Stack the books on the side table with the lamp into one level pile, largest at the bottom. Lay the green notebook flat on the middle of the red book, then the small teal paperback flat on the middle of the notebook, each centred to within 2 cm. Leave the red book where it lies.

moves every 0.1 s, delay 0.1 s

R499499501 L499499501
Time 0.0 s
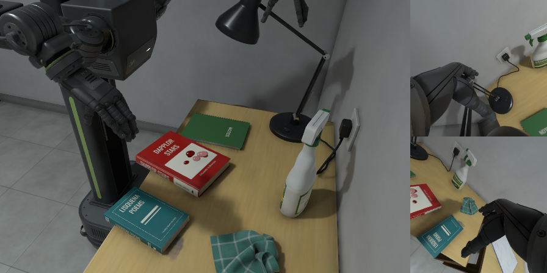C537 R453584370500600500595500470081t513490603i518589604m503590605r489590602l476588586e363543405 L550561459500600500405500530081t513510603i518411604m503410605r489410602l476412586e501520538

R499496501 L499496501
R499489501e501491499 L499490501e500491499
R500482502e500482499 L499482502e500482500
R500477502e500476499 L499477502e500476500
R499480502e500479499 L499480502e501479500
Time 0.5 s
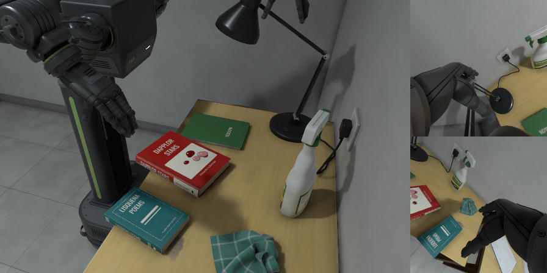C537 R453580369500600500595500470081t513490603i518589604m503590605r489590602l476588586e363541405 L550558459500600500405500530081t513510603i518411604m503410605r489410602l476412586e501518538

Re500487500
R499494501
L500498501
hold
hold
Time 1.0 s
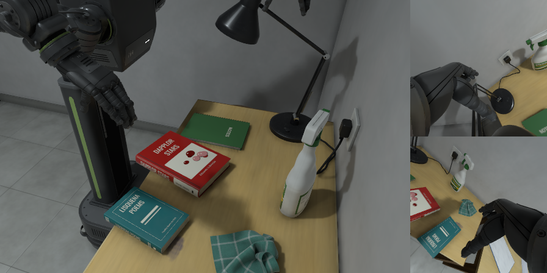C537 R453576370500600500595500470081t513490603i518589604m503590605r489590602l476588586e363536405 L550554459500600500405500530081t513510603i518411604m503410605r489410602l476412586e501512538

hold
R504521502500503502500 L484496487
R510543502501506503500 L469494472499500500500
R514562502502508505500 L454495460e481492468
R515568502502509505500 L447498459e482495468
R515570503502509505500 L443506466e490500475
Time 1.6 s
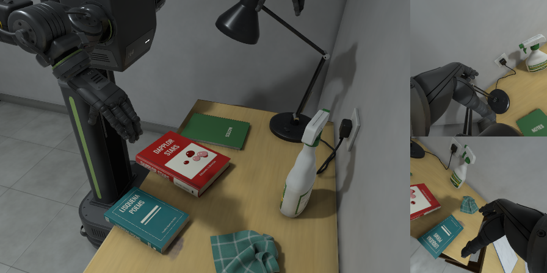C537 R456587370497600501594503465081t513490603i518589604m503590605r489590602l476588586e366534403 L542552453500600500405500530081t513510603i518411604m503410605r489410602l476412586e498511533

R515570504502509505500 L441514475e501508482
R516570504502509505500 L441523485e505509489
R517570504502509505500 L442530492
R518569502502509504500 L444536498
R521567499501508503500 L447542504e500503493
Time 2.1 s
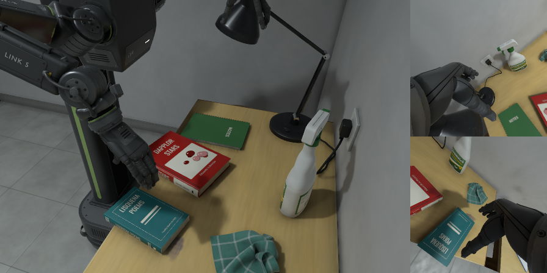C537 R462615370489599506588512454081t513490603i518589604m503590605r489590602l476588586e380536391 L519558442500600500405501530081t513510603i518411604m503410605r489410602l476412586e496512526

R528563494501506502500 L452548508500501500500e504507493
R534556491 L458552511500501499500e505509491
R532541490 L465557513499502497500e509515488
R524525491 L470559514499503496500e514522486
R513511494 L475562516498505495500e521531485
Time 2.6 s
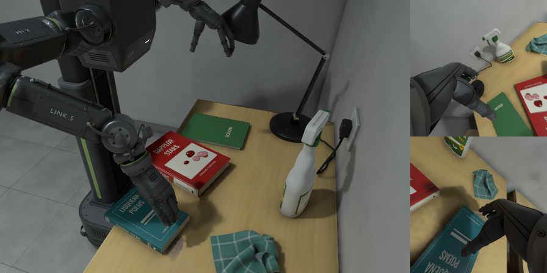C537 R473640368487599509584516448081t513490603i518589604m503590605r489590602l476588586e393557378 L501578444502600499405503531081t513510603i518411604m503410605r489410602l476412586e497514523

R506503498 L480563517498506494500e521534484
L484564518497508494500e523540484
L487564519497509493500e520541484
L490564520496511492500e517540485
L493564522496513492500
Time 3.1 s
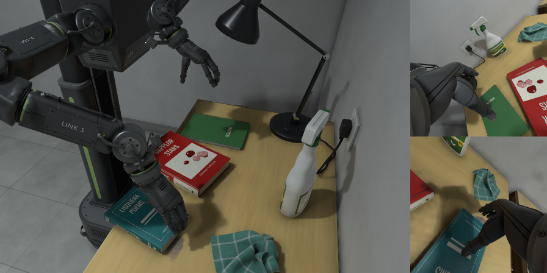C537 R477643366487599509584516448081t513490603i518589604m503590605r489590602l476588586e395562377 L493604450511599495409512539081t513510603i518411604m503410605r489410602l476412586e505528517

L499563525496515492500
L506561527496518493500e521542503
L518556528496520495500e531548524
L528550529497521497500e536548544
L532540527498519498500e533539554
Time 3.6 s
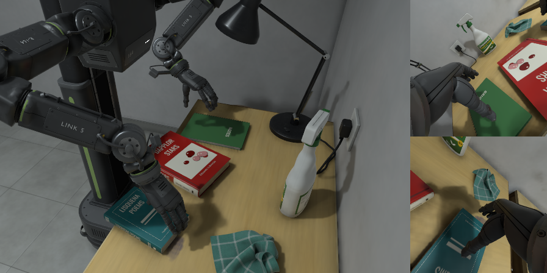C537 R477643366487599508584515448081t513490603i518589604m503590605r489590602l476588586e395562377 L494629459519597486421523557081t513510603i518411604m503410605r489410602l476412586e513544516

L529529523499516499500e524530552
L519517515499511499500
hold
L503502503
hold
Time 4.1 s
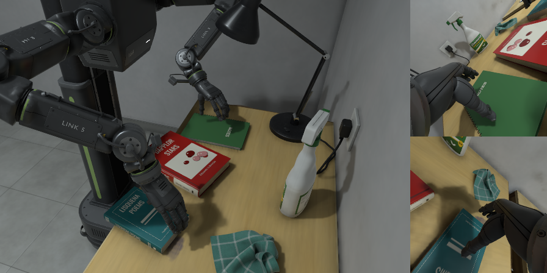C537 R477643366487599508584516448081t513490603i518589604m503590605r489590602l476588586e395562377 L505641467517597481435526571081t513510603i518411604m503410605r489410602l476412586e522556533

hold
hold
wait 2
R499498502 L499499502
hold
hold
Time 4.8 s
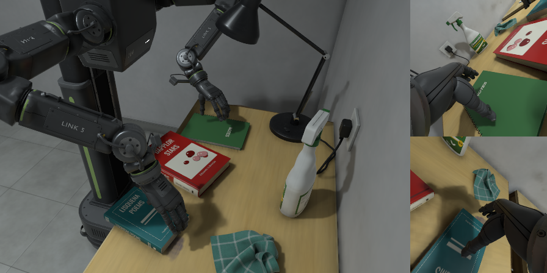C537 R477643366487599509584516448081t513490603i518589604m503590605r489590602l476588586e395562377 L505641467517597481435526571081t513510603i518411604m503410605r489410602l476412586e522556534

hold
hold
L499499501e503509508
Le506523519
L499499501e508540531
Le506550536
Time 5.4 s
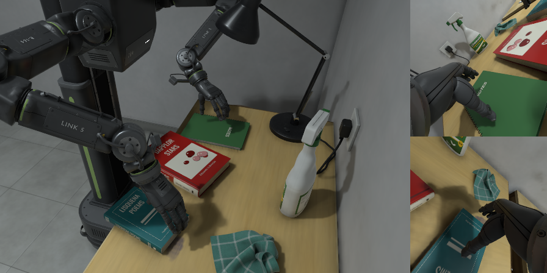C537 R477642366487599509584516448081t513490603i518589604m503590605r489590602l476588586e395562377 L504641467517597481435526571081t513510603i518411604m503410605r489410602l476412586e523558536

Le503553537
Le499548531
hold
L500500501
hold
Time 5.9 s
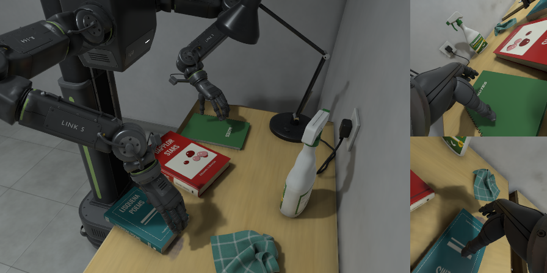C537 R477642366487599508584516448081t513490603i518589604m503590605r489590602l476588586e395562377 L505641467517597481435526571081t513510603i518411604m503410605r489410602l476412586e525577549

hold
hold
L516503501506500505500
L531506500512500510500
L545509499516499514500
L549509498517499516500e502469495
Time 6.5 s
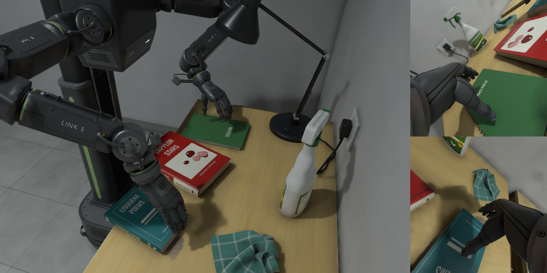C537 R477642366487599508584516448081t513490603i518589604m503590605r489590602l476588586e395562377 L507641467515598484434522572081t513510603i518411604m503410605r489410602l476412586e525575550

Re500501500 L550508498517499517500e501470488
L548507498516499516500e500475483
Re500502500 L540505497511499512500e499484484
L529503497
L516503498
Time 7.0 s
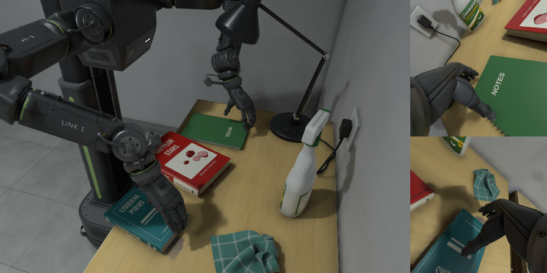C537 R477642366487599508584516448081t513490603i518589604m503590605r489590602l476588586e395561377 L527646466492599510433487573081t513510603i518411604m503410605r489410602l476412586e525565547

hold
hold
hold
hold
hold
R500512499 L499508500
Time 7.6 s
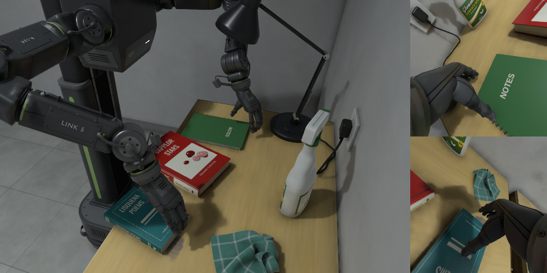C537 R477642366487599509584516448081t513490603i518589604m503590605r489590602l476588586e395562377 L531647466489599511433485572081t513510603i518411604m503410605r489410602l476412586e525565545

R500523498499499501500 L499516500
R500526498 L499519500
R500520499 L498516500
R497511502500500500500 L496509502
R492505505 L492505503
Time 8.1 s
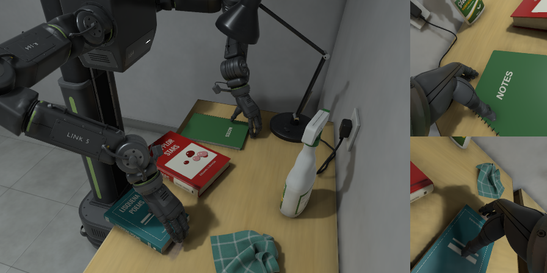C537 R477649365486599508584516448081t513490603i518589604m503590605r489590602l476588586e397566377 L531652465489599511433484572081t513510603i518411604m503410605r489410602l476412586e525568544

R482501512 L480504507
R472500517 L469503510e500501502
R472499518 L460503513m502505502
R477498514 L455503515m502507502
R488492508i500498501 L454502515m502508503
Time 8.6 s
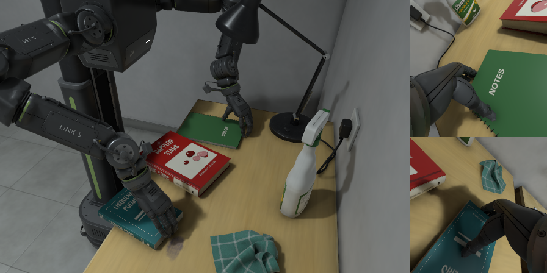C537 R469651370486599508584516448081t512489603i518591604m503590605r489590602l476588586e394561378 L522652468491599510432487572081t513510603i517409603m502405604r489410602l476412586e525569546

R496486503 L455502515i501502501m502509503
R500487501 L464502512502501502500i501503501m502510503
R501491500 L474502509m502510502e500501497
L486496506i501503501m502510502
L494490503m501510502
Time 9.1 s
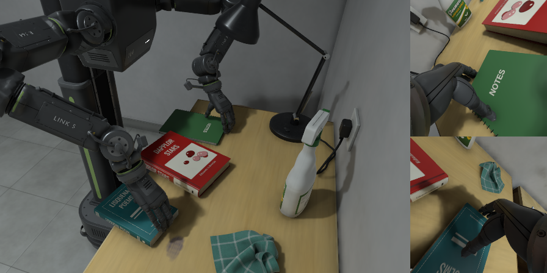C537 R467647371486599508584516448081t513490603i518589604m503590605r489590602l476588586e392556379 L509652472491599510432487572081t513510603i518410604m504408605r489410602l476412586e525571547

L498489502
Li500502501m499498499
Lm499494499
Li499500500
hold
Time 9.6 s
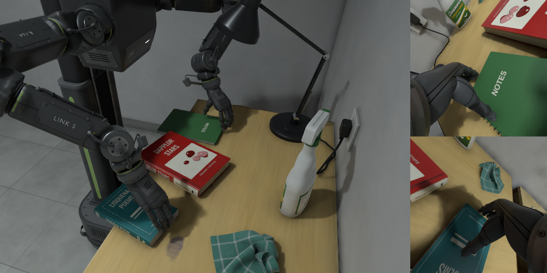C537 R468647371486599508584516448081t513490603i518589604m503590605r489590602l476588586e392556379 L508649473490599512433484572081t513511603i518412605m504413606r489410602l476412586e525569547

hold
Li500498499
Re506495499
R499499501e509490499
Re512485499
Re514484499
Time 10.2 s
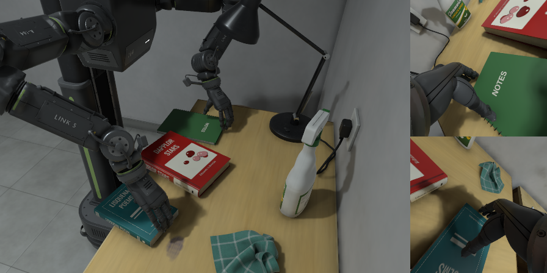C537 R468647371486599508584516448081t513490603i518589604m503590605r489590602l476588586e393555379 L508649473490599512433484573081t513511603i517414605m504411606r489410602l476412586e525569547

Re516483499
Rm500499500e518481500 Li500499499r500501500
R511492502499497496500t500506501i500494501m500494500r500494500l500496502 L500496500496500497500t500494501i500505500m500506499r500506500l500504502
R528482503498492491500t500511501i500489501m500488500r500488500l500491504e511492500 L500489499491500492500t500489501i500510500m500511499r500512500l500509504
R545473505497488486500t500512501i500487501m500488500r500488500 L500483498486500487500t500488501m500511500r500512500
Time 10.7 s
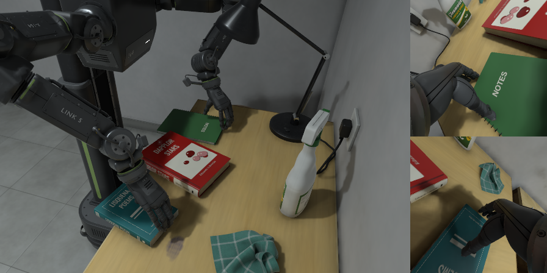C537 R469646371488599507585514449081t513492604i518585605m503586605r490587602l476586587e399548378 L508649472491599510433487573079t513508604i517418606m504414605r490414602l476414587e525569547

R555470507497486483500t500512500i500489500m500488500r500488500 L500480498483501484500t500487500m500512500r500512500
R560473511497487482500t500507501i500498500m500499500r500495500l501496502 L500479497482501484500t500488500i501506499m500512500r500511500l501507503e499509512
R563478514496489482500t501520499i500492500m500495500r500496500l501495502 L500479497482501484500t500495500i500501500m500501500r500505500l501507502e499510512
R560483515496492483500t500501500i500501500m500499500 L499481497483501485500t501483499i500511500m500504500r500505500l500509502
R551489514496495484500t500512499i500493500m500495500l500497501 L499483497485500487500t500497500i500504500m500503500
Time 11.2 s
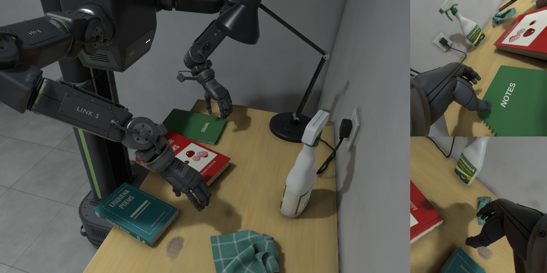C537 R493636374509600502594493465048t513512605i518572606m503575605r490574602l477576591e401555377 L509641470512598487434517573052t513492605i518427605m504428605r490429602l477426592e525572552

R543492513496496485500t499492500i500501500m500499500 L499486498487500488500i500504500
R540494516495496484500m500499500 L500485498487500488500e499509504
R540496521494496482500 L500484498485501486500e498515507
R531497522494496479500 L493486502483501485500e494531513
R516498520495496477500 L480492509482501484500e482565530
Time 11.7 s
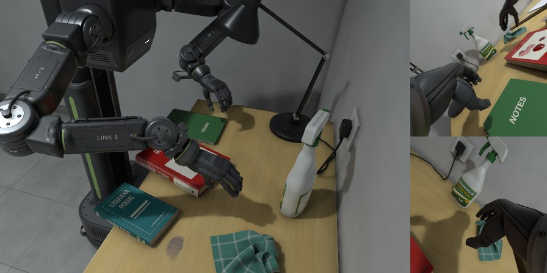C537 R512633380530595497591470472052t512507605i518571606m503572605r490573602l477574592e401592380 L509634468529590468440543567044t513488604i518432606m504432605r490432602l477431592e525576555

R496498517495496476500 L468498517482501484500e466588543
R476498514496497476500 L461501523482500484500e455591547
R459498512496497476500 L459503526482499483500e450577543
R445498509497498476500 L458503526481499483500e449561537
R435497507496499478500 L455508525482499484500e446553534
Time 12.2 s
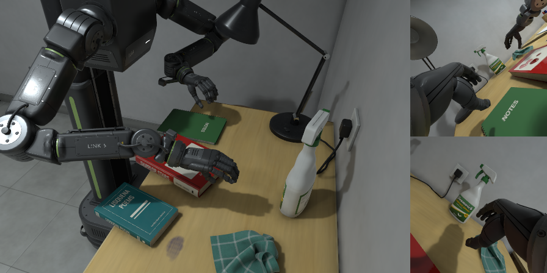C537 R508632386560580494577440479053t512506605i518572606m503572605r490573602l477574592e392607390 L497632474546571447453570553044t513488604i518432606m504432605r490432602l477431592e513605569

R429495506496501480500 L449516526483500485500e439549533
R427493506495503482500 L443523527485500486500e433545532
R427491508495504484500 L439527528486500486500e430538529
R428491509495506486500 L437529528486500487500e430531525
R429491510494507487500 L437529527486501487500e431525520
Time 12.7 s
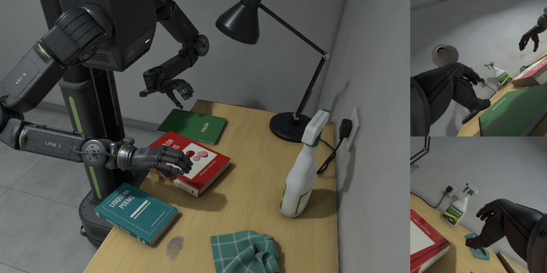C537 R481629388579561488558421482053t512506605i518572606m503572605r490573602l477574592e365612415 L477639484559547435468588535044t513488604i518432606m504432605r490432602l477431592e489625582

R429493509494508488500 L446529523485501487500e438520513
R429496509493509488500 L463530516484501486500e443516506
R431503508493510487500e481486569 L479531508483501485500e441514500
R433514506492511486500 L491532503482500484500e429514495
R439527501492511484500 L496529501484500485500e424511491
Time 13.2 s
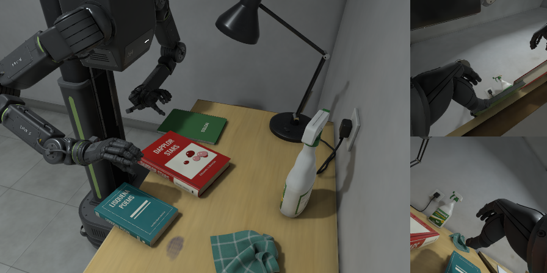C537 R453627392585545473542411484053t512506605i518572606m503572605r490573602l477574592e350606445 L461650491565518427487598513044t513488604i518432606m504432605r490432602l477431592e464633588

R446541496491510482500 L499522501489501489500e430507490
R457553493492508481500 L500514502494501493500e449502491
R468562490492506481500 Le471500495
R478560489493505484500 L502503501
R486549490495504487500
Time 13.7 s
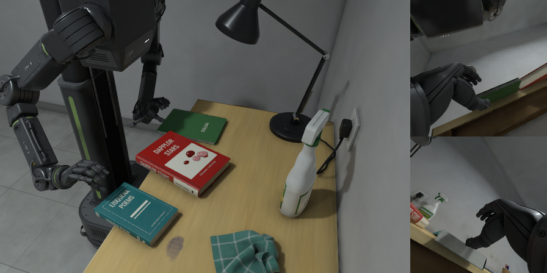C537 R433644389589519459517402492053t512506605i518572606m503572605r490573602l477574592e356615458 L460656492566500425500600500044t513488604i518432606m504432605r490432602l477431592e439636585

R492533493497502492500
R496517496498501496500
R499507498
hold
hold
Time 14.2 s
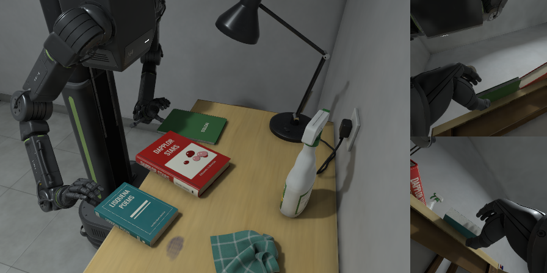C537 R430655387589508456507400496053t512506605i518572606m503572605r490573602l477574592e366625453 L460656492566500425500600500044t513488604i518432606m504432605r490432602l477431592e438636584

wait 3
R501501499 L501501499
hold
hold
L501500500
hold
hold
L515500496t500496500i500505500m500505500r500505500l500504500
L529500491
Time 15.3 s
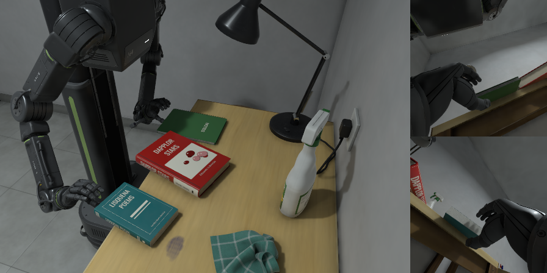C537 R430655387589509456508400496053t512506605i518572606m503572605r490573602l477574592e366625453 L460656491566500425500600500044t513488604i518432606m504432605r490432602l477431592e438636584

L541499488t500496500i500505500m500505500r500505500
L543499487t500496500i500506500m499505500r500505500l500503500
L534499490t500496500i500506500m499505500r500505500l500504500
L524500493t500496500i500506500m500505500r500505500
Lt500496500i500506500m500505500r500505500l500504500
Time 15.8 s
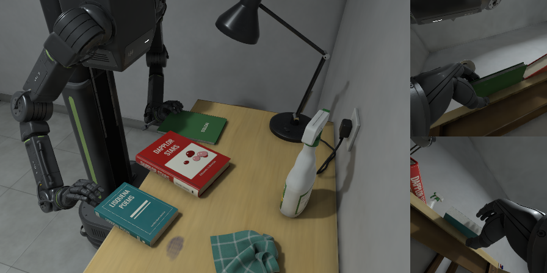C537 R430655387589509456508400496053t512506605i518572606m503572605r490573602l477574592e366625453 L474656487566500425500600500030t513483605i517440606m503440605r490439602l476436592e445638581

L506500499t500496500i500506500m500505500r500505500l500504500
Lt500496500i500506500m500505500r500505500l500504500
Lt500495500i500501499m500501500r500505500l500505500
Lt500495500r500500499l500506500
Lt500495500i500500499m500499500r500500499l501506500
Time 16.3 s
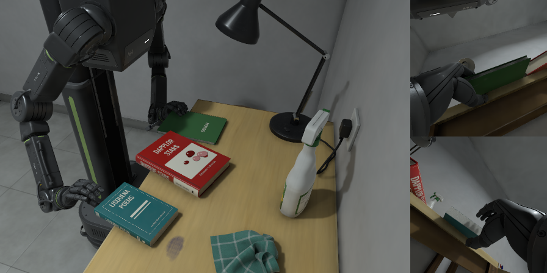C537 R430655387589508456508400496053t512506605i518572606m503572605r490573602l477574592e366625453 L477656486566500425500600500019t513477605i518446606m503445606r490446603l476442592e447638581

Lt500495500l501506500
L500500500t499495500i500501500l501501499
L500497500t499495500i500501500r500500501l500501499
L500492500t500495500i500501500r500499500e496498504
L500480500t500495500i500499500r500499500e495495510
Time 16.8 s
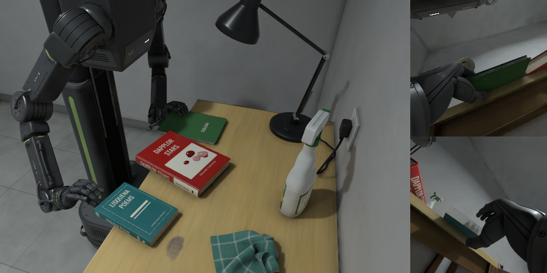C537 R430655387589509456508400496053t512506605i518572606m503572605r490573602l477574592e366625453 L477656486566500425500600500013t512470605i518445605m503444606r490445602l477446592e447638581

L501467500t501492497i500504499m500503499r500502499
L504453499t503478490i500511496m500507497
L509444497t505467481i499518493m501510496r500504499l500501500
L512442491t505466479i499520492m501509496r500504499e513494512
L514447485i499519493l501502500
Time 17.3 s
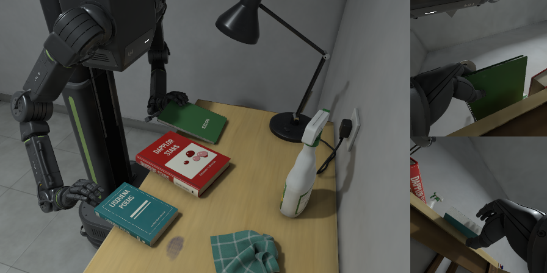C537 R430655387589509456508400496053t512506605i518572606m503572605r490573602l477574592e366625453 L478643485566501425500600501008t513467604i518447605m503447604r489446601l477447592e446636587

L511463486t504468480l501502500
L506480492i499519492r501503499l501502500
hold
hold
hold
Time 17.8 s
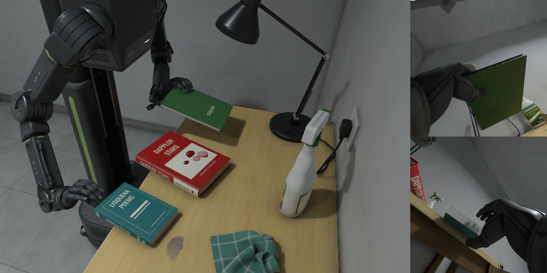C537 R430655387589509456508400496053t512506605i518572606m503572605r490573602l477574592e366625453 L482629481566501425499600501007t514467604i518446605m504447604r490448601l477448592e450635587

L488501482499507499500
L477503464499513499500
L467504449499519499500
L464505444499521499500t503468481l500502499e522514460
L463507444499520499500e523513456
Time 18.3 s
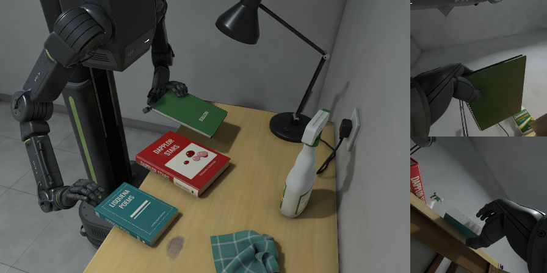C537 R430655387589509456508400496053t512506605i518572606m503572605r490573602l477574592e366625453 L476630472558500419500600500007t514467604i517447605m504447604r490448601l477448592e452638581

L464512447499518499500e525511452
L469525456e517509454
L476536466500507500500e512506458
L486540480500503500500e510504467
L493536491e507502477
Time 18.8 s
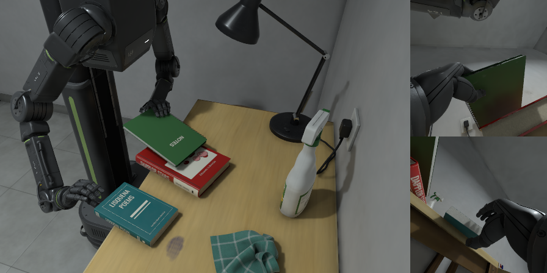C537 R430655386589509456508400496053t512506605i518572606m503572605r490573602l477574592e366625453 L462637452540499408501600499007t514467604i517447605m504448604r490448601l477448591e459642563

L498527498
L500519500
L500511500
Li499516494m500507498
hold
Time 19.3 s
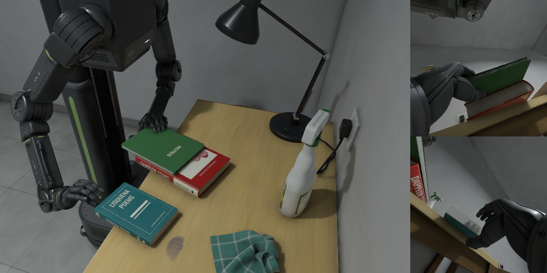C537 R430655387589509456508400496053t512506605i518572606m503572605r490573602l477574592e366625453 L460648450539498408501600499007t512468604i517448604m504448604r490447601l477448591e460643556

hold
hold
Li501518493m500508497
hold
hold
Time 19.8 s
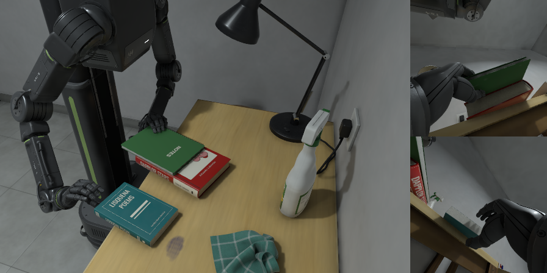C537 R430655387589509456508400496053t512506605i518572606m503572605r490573602l477574592e366625453 L460648449539498408501600499007t511467604i518447605m504447605r490447601l477447591e461643556

hold
R510498495t501503500i500497500m500495500r500495500l500495500 Lt503481492i498510497m500505499r500502499l500501500
R520497489 L500501501t500498500i499501500m500501500r500501500l500501500
R529496484t500504500i500497500m500495500r500495500 Lt500501500i500499500m500499500r500499500l500499500
R531495483t500504500i500496500m500495500r500495500l500496500 L501502501t500501500i501499500m500499500r500498500l500498500
R526496486t500504500m500495500r500495500l500496500 Lt500502499i500498499m500498499r500498500l500498500
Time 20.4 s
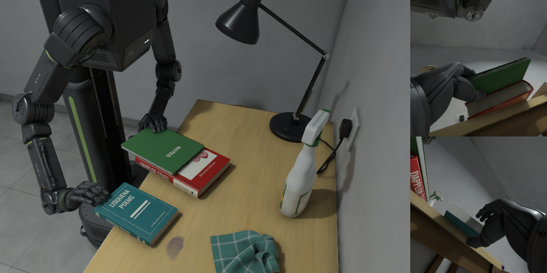C537 R435655384589508456508400496047t513509605i518569606m503568605r490568602l477569592e368627451 L460648449539498408501600499010t512468605i519446605m504446605r490446602l477446592e460643556

R518498490t500504500i500495500m500495500r500495500l500496500 L500503502501500501500i500498500m500498500r500497500l500497500
R510499495t500504500i500494500m500495500r500495500l500496500 L496502504502501501500t500512500i499492500m500492500r500493500l500495500
Rt500504500i500494500m500495500r500495500l500496500 L490501508504501502500t500514501i499488500m500488500r500491500l499493500
Rt500505500i500493500m500495500r500495500l500496500 L481500513506502503500i498489500m500489500r500490500l500491500
Rt500505500i500493500m500495500r500495500l500496500 L474498518509502504500i499496500m500497500r500496500l500495500
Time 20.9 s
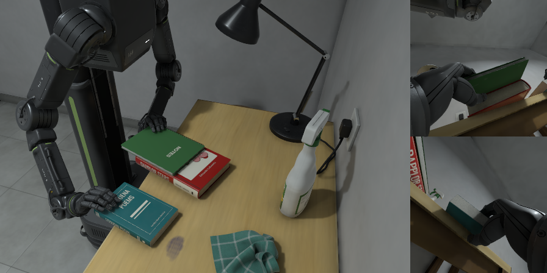C537 R442654379589509456508400496034t513515605i518562606m503560605r490561602l477563592e371629448 L459649450538501408500600501027t512477604i519437605m504437605r490438602l477440592e460643558

Rt500505500i500493500m500495500r500495500l500495500 L470498521510503504500t501503500i500503500m500503500r499501500
Rt500505500i500493500m500494500r500495500l500495500 L468495518512503504500i500506500m500505500r499504500
Rt500506499i500498499m500500499r500494500l500495500 L467484500513504505500m500504500
R500500500t500506500m500501499r500499500l500495500 L469473481514504506500e469500505
R500497500t500505500r500501499l500495500 L480472475514504506500e468501500
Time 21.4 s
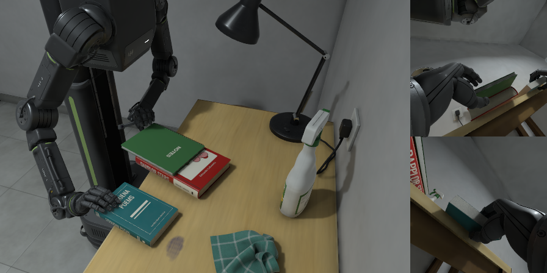C537 R442654380589508456507400496021t513522605i518555606m503555606r489555603l477556592e371629448 L447648456535517408494599516035t513484605i518437605m504436605r489436602l477435592e455642568

R500491500t500507498i500492498m500496499r500497499l500494500 L493479480513504505500e473500501
R500479500t502520492i499484495m500492498r500495498l501498500 L505489487510503503500
R501466501500500499500t504534483i499479492m500489496l501497499 L513494489507502502500
R504453499498500495500t505537481r501496499l501497499 L524497483508501503500
R509444497496500492500t504536482i499480492m501492497 L533498475511500504500
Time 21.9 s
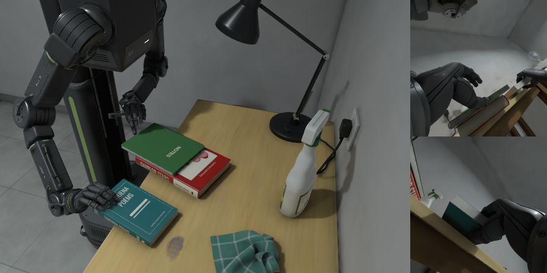C537 R442649379589509456508400496017t513523604i517552605m503553604r489553602l477552592e368627449 L443641448529534411490594533034t513484605i518438605m504437605r489437602l477435592e445642568

R515443498496500492500t503534483i499478491m501491497 L541498469514500505500
R519448501t502533483i500477490r500496499 L542498469514500505500t498500500
R516464503t501532484i502475489m500490496l500499500 L533499478510500503500e428486459
R509480503 L521500489506500502500t498499500e451488471
L509501498e479493487
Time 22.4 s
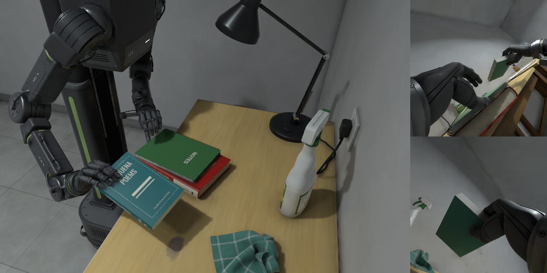C537 R447628379590501456501400499015t516526604i516555606m503553605r490551602l477550592e366625450 L457641437526550418485586548035t513485605i518438605m504437605r489437602l477435592e427641556

Rt500533484i497476490l500498499 L501500503e491497499
L489496514t498499499e489495513
L480493524e485492525
Rt500534483i496479490l500498500 L480492523t501500500e487493524
Le493496515
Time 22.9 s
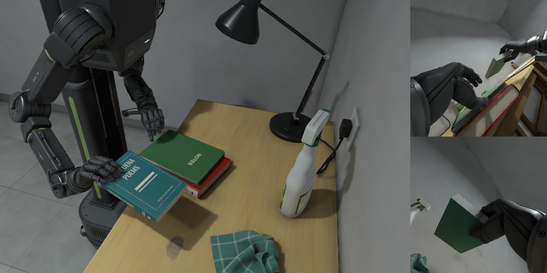C537 R448627379590501455500400499016t515524604i521552606m503552605r490551602l477551591e366625451 L457640439526553419484585550033t512483604i518438605m504437605r489437602l477435592e419638557

hold
hold
hold
hold
Rt499534483i497478490l501497499
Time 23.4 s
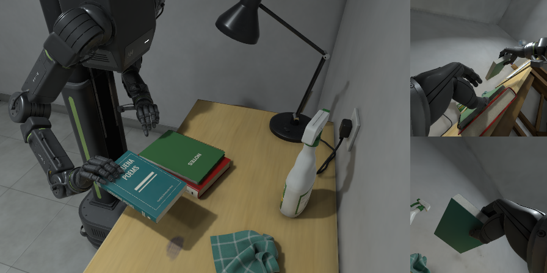C537 R448627379590501455500400499016t515524604i519552606m503552605r490551602l477551592e366625451 L454639443526553419484585550034t513484605i518438605m504437605r489437602l477435592e417637561

hold
L500500502
hold
hold
hold
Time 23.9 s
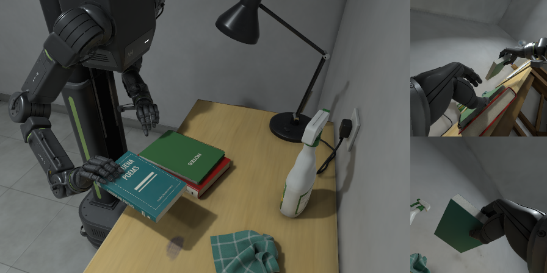C537 R448627379590501455500400499016t514523604i520552606m503552605r490551602l477551592e366625451 L454639443526553419484585550034t513484605i518438605m504437605r489437602l477435592e417637561

hold
R502499522 L505499518t500506500i500494500m500494500r500494500l500495500
R504498544 L509498535t500511500i500489500m500489500r500489500l500489500
R506497563499500499500 L516498548t500516500i500484500m500484500r500485500l500486498
R506496569e492485545 L521497552t500518500i500482500m500482500r501484500l500486496
R506497570499500499500e486479535 L525497550t500518499i500486500m500483500r501486500l500489495
